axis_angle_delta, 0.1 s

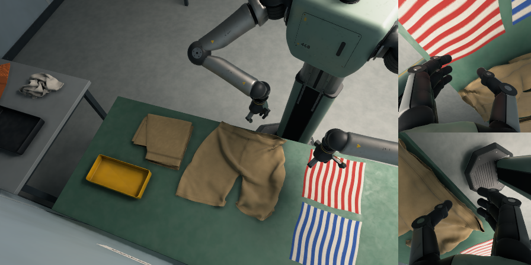R 248 -145 101, 0 -1 -100, -96 27 0, 49, tips 0 -34 145, 23 32 147, 0 33 146, -23 32 146. L 294 212 128, 0 0 -100, 96 -26 0, 48, tips 0 34 145, 23 -33 147, 0 -32 147, -23 -33 147. Base. Camera 902 172 1280, -30 -37 -88, -64 76 -10

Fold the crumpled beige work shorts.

right position: 0.2 1.5 0.6; rotation: 0.01 -0.06 -1.00 7.5; gripper: 5.0; thumb: 0.0 0.0 0.0; index: 0.0 0.0 0.0; middle: 0.0 0.1 0.0; ring: 0.0 0.0 0.0
left position: 4.3 0.0 1.9; rotation: 0.06 0.02 -1.00 7.5; gripper: 5.0; thumb: 0.0 0.1 0.0; index: 0.0 -0.1 0.0; middle: 0.0 0.0 0.0; ring: 0.0 -0.1 0.0
base: 0.0 0.0 0.0
